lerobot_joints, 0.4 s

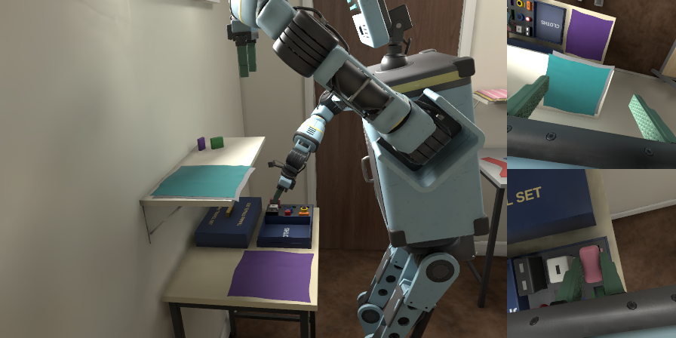R joints 86 63 -120 109 -151 41 82, 433 -353 60, 47 1 -88, 0 -100 -1, 23. L joints 143 20 -89 72 -55 115 -120, 417 115 656, 0 0 -100, 0 100 0, 110. Torso joints 501. Base. Camera 230 1091 751, 18 -92 -35, -98 -17 -8
{"right_j1.pos": 86.0, "right_j2.pos": 62.9, "right_j3.pos": -119.6, "right_j4.pos": 108.7, "right_j5.pos": -150.5, "right_j6.pos": 41.5, "right_j7.pos": 81.5, "right_grip.pos": 21, "left_j1.pos": 143.3, "left_j2.pos": 20.1, "left_j3.pos": -88.8, "left_j4.pos": 71.7, "left_j5.pos": -55.3, "left_j6.pos": 115.2, "left_j7.pos": -119.8, "left_grip.pos": 100, "t1.pos": 500.7, "forward.pos": 0.0, "left.pos": 0.0, "turn_left.pos": 0.0}

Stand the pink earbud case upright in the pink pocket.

{"right_j1.pos": 86.7, "right_j2.pos": 62.3, "right_j3.pos": -120.1, "right_j4.pos": 107.8, "right_j5.pos": -146.6, "right_j6.pos": 41.2, "right_j7.pos": 79.5, "right_grip.pos": 19, "left_j1.pos": 143.3, "left_j2.pos": 20.1, "left_j3.pos": -88.8, "left_j4.pos": 71.7, "left_j5.pos": -55.3, "left_j6.pos": 115.2, "left_j7.pos": -119.9, "left_grip.pos": 100, "t1.pos": 500.7, "forward.pos": 0.0, "left.pos": 0.0, "turn_left.pos": 0.0}
